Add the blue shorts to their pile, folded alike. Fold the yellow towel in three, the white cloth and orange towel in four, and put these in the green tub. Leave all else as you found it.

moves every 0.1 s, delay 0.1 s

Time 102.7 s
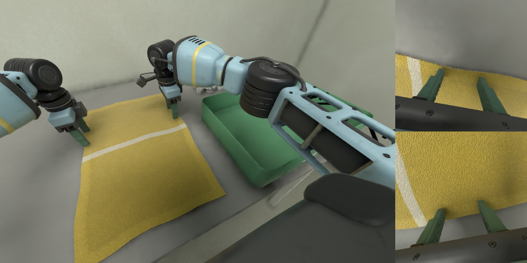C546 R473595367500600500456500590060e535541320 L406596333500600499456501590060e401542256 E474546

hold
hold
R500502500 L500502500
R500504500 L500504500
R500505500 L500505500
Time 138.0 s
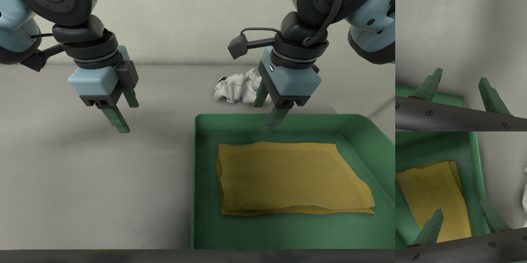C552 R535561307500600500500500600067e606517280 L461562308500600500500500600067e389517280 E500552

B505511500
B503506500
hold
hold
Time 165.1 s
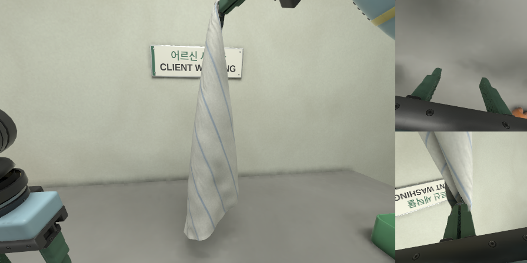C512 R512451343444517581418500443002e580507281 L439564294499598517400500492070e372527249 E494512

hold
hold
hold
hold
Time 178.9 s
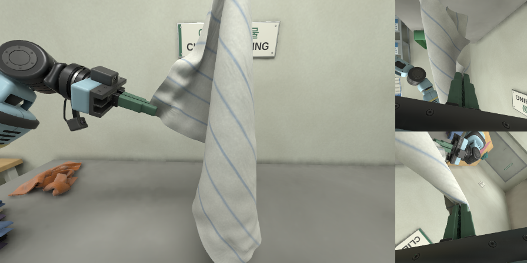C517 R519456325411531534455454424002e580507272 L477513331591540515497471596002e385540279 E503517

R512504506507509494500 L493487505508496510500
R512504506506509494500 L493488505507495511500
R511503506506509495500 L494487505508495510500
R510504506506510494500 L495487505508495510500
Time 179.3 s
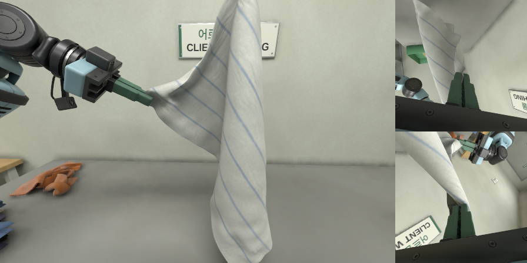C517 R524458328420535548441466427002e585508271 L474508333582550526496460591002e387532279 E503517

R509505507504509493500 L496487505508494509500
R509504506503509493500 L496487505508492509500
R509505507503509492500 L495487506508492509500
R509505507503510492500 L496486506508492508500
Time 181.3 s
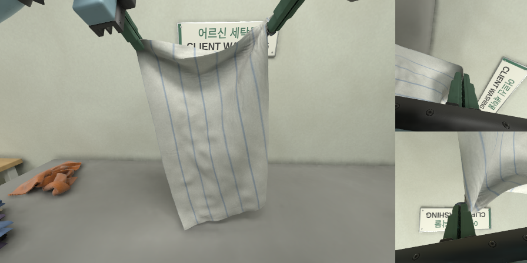C517 R540473343497544590405526484002e588504267 L467477347511547588499412547002e408506277 E503517

R502507506502507494500 L500490506506494507500
R501506504501505495500 L500493504504496505500e508497501
R500503502 L500496502e505501503
hold
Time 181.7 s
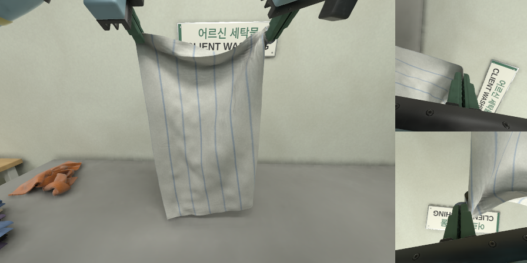C517 R540475345505543590406531490002e587504267 L467475348504543590502410543002e412504277 E503517

hold
L500500500501500500500
hold
hold
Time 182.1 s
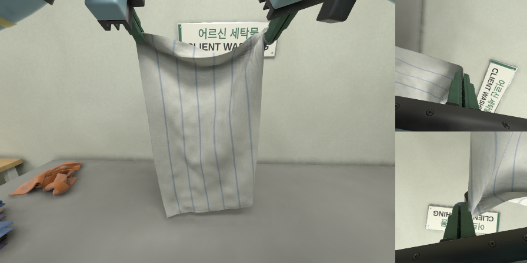C517 R540475345505543590406531490002e587504267 L467475348504542591502409542002e412505278 E503517

hold
hold
E498503
E493515
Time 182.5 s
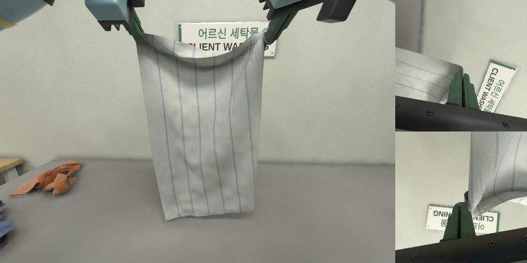C518 R540475345504543590406531490002e587504268 L467475348504542591502409542002e412505277 E503518

E488528
E487530
hold
hold
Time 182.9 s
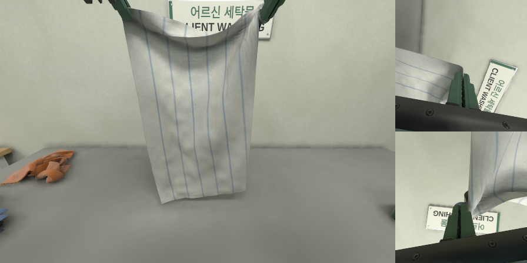C524 R534473347500543590406531485002e585501272 L461472347500542591500409542002e409502273 E500524

hold
hold
hold
hold
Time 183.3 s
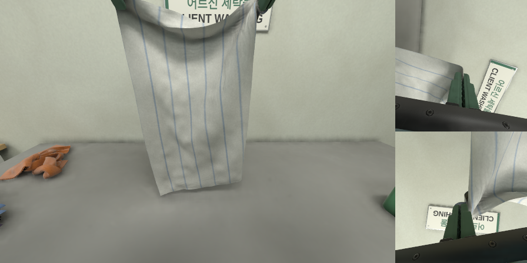C524 R534472347500543590406531485002e585501272 L461472347499542591500409542002e409502273 E500524

hold
hold
hold
hold
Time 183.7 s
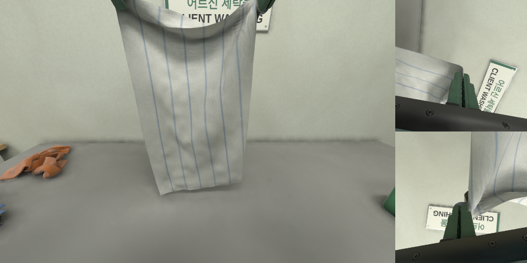C524 R534472347500543590406531485002e585501272 L461472347499542591500409542002e409502273 E500524

hold
hold
hold
hold
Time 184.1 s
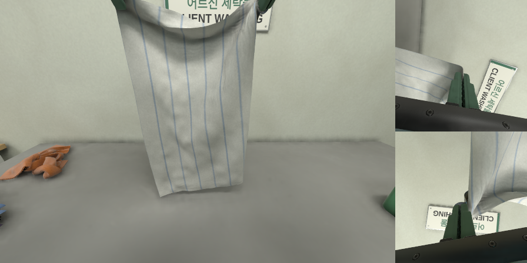C524 R534472347500543590406531485002e585501272 L461472347499542591500409542002e409502273 E500524

hold
hold
hold
hold
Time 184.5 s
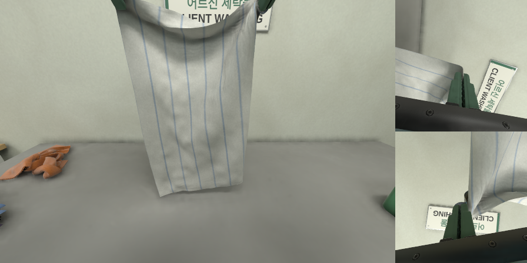C524 R534472347500543590406531485002e585501272 L461472347499542591500409542002e409502273 E500524

hold
hold
hold
hold
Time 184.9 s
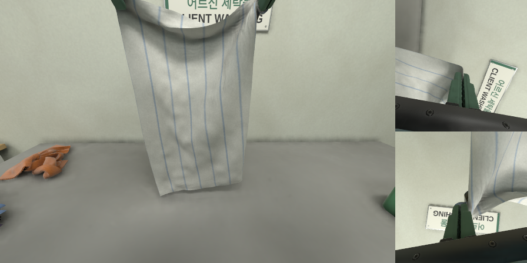C524 R534472347500543590406531485002e585501272 L461472347499542591500409542002e409502273 E500524

hold
hold
hold
hold
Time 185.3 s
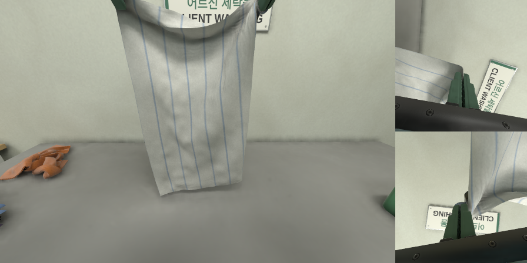C524 R534472347500543590406531485002e585501272 L461472347499542591500409542002e409502273 E500524

hold
hold
hold
hold
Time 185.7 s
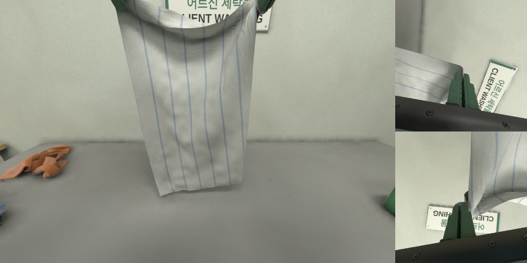C524 R534472347500543590406531485002e585501272 L461472347499542591500409542002e409502273 E500524

hold
R501499505 L499500505
R502499511501500500500 L498499511
R503499517 L497498517
R504498520 L496497520501500500500e511506508
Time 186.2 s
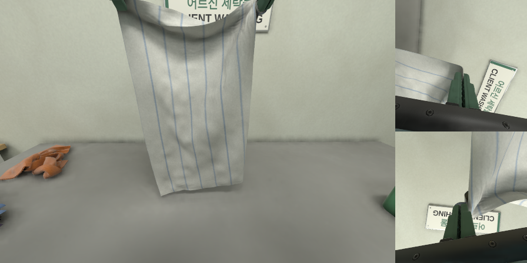C524 R534472351499542591406531485002e583501273 L460472351499542591500409542002e411502274 E500524

R504497522 L496497521
R503497522501500500500 L495498522
R504496521 L495496522
R504497520 L496497521501500500500
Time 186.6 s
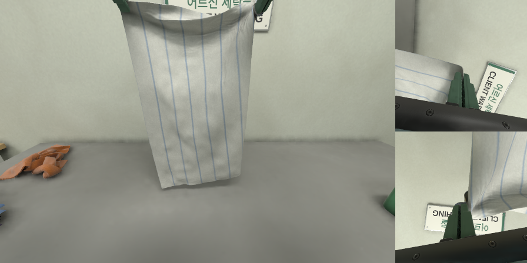C524 R536470362499542591406531485002e578501274 L458470361499542591500409542002e416503276 E500524

R503497517501500500500 L497497516
R502498512 L497498511
R501499505501501500500 L498498505501500500500
hold
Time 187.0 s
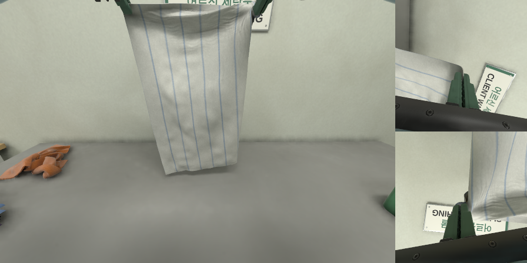C524 R537470366500541591406531486002e575501275 L457469365499541591500409541002e419502276 E500524

L500500500
hold
hold
hold
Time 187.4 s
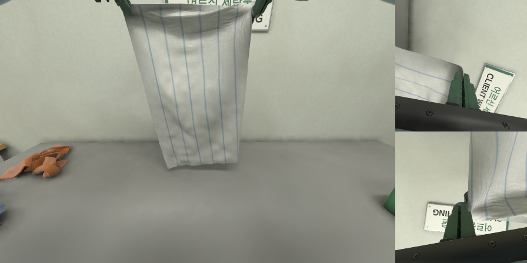C524 R537470366500541591406531486002e575501275 L457470365499541591500409541002e419503277 E500524

hold
hold
hold
hold
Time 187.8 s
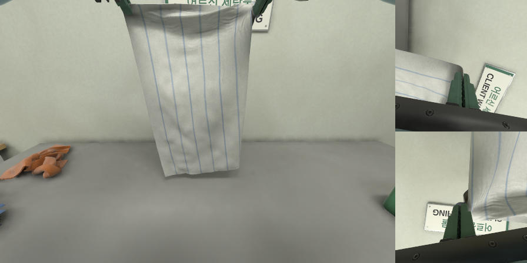C524 R537470366500541591406531486002e575501275 L457470365499541591500409541002e419503277 E500524

hold
hold
hold
hold
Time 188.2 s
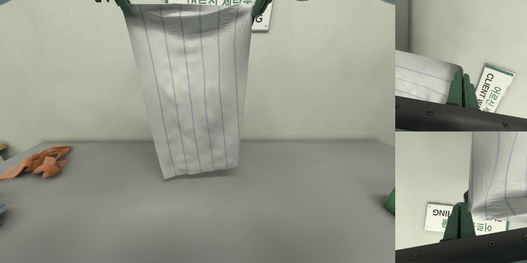C524 R537470366500541591406531486002e575501275 L457470365499541591500409541002e419503277 E500524

hold
hold
hold
hold
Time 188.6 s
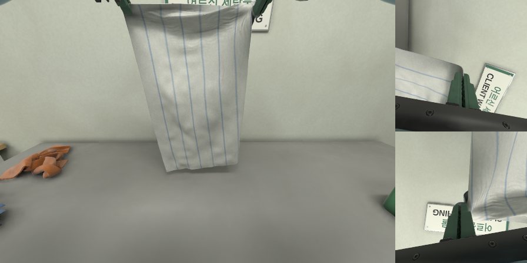C524 R537470366500541591406531486002e575501275 L457470365499541591500409541002e419503277 E500524

hold
hold
hold
hold
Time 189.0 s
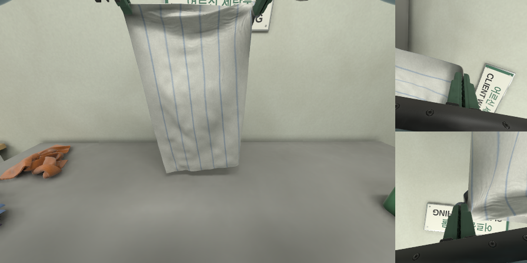C524 R537470366500541591406531486002e575501275 L457470365499541591500409541002e419503277 E500524

hold
hold
hold
hold
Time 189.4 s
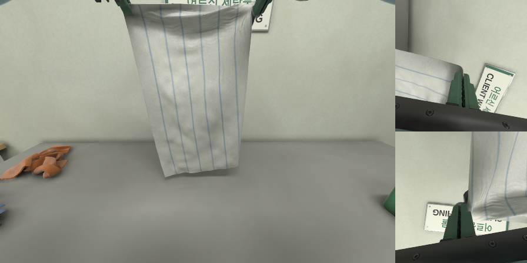C524 R537470366500541591406531486002e575501275 L457470365499541591500409541002e419503277 E500524

hold
hold
hold
hold
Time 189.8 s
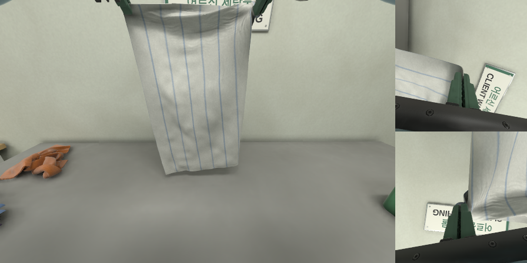C524 R537470366500541591406531486002e575501275 L457470365499541591500409541002e419503277 E500524

hold
hold
hold
hold
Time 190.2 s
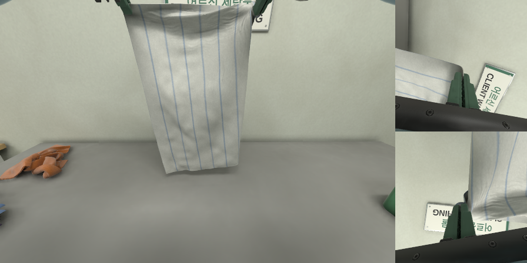C524 R537470366500541591406531486002e575501275 L457470365499541591500409541002e419503277 E500524

hold
hold
hold
hold
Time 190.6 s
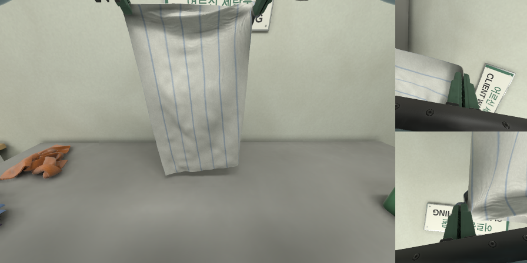C524 R537470366500541591406531486002e575501275 L457470365499541591500409541002e419503277 E500524

hold
hold
R501503500501500500500 L500495500501500500500
R501506500502500500500 L499490500502500500500
R501507500502500500500 L500488499503500500500
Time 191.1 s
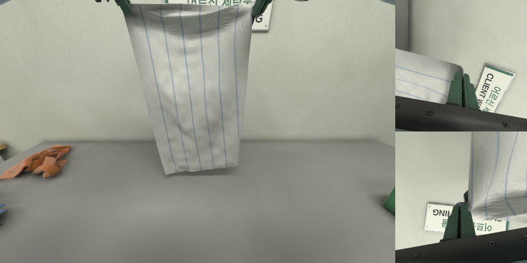C524 R537470366500540592406532486002e577502275 L457468365500540592500408540002e420502276 E500524

R501506500502500500500 L500489500
L499493500
L500497500501500500500
R500500500
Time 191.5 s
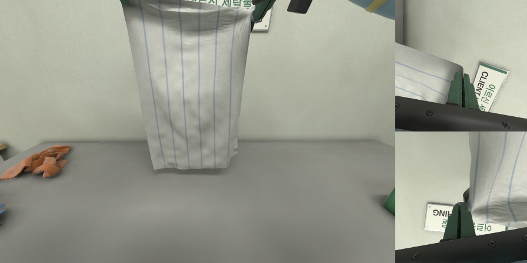C524 R537473366500538593406532487002e579503276 L457464365500538593500407538002e421500275 E500524

hold
hold
hold
B502500500
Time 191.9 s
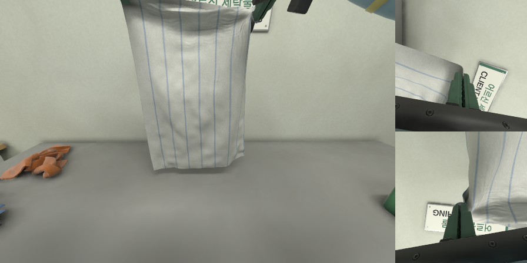C524 R537473366500538593406532487002e579503276 L457464365500537593500407537002e421500275 E500524

B512500501
B528499502
B541499503
B546499503
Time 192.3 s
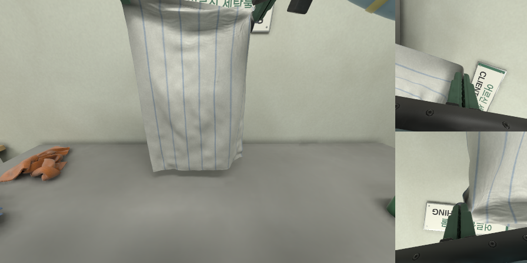C524 R537472366500537593406532487002e579504280 L457464365500537593500407537002e421501279 E500524

B540500502
B526500501
hold
hold
